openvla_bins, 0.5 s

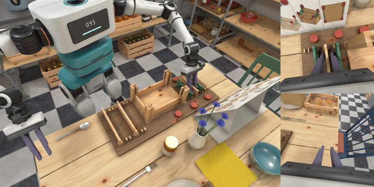R -393 248 668, 30 90 32, -85 40 -34, 27. L 323 -29 1020, 17 83 54, -85 40 -34, 27. Base. Camera 801, 1 -64 -77

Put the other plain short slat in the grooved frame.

128 128 128 128 128 128 54 128 128 128 128 127 127 0 128 128 128
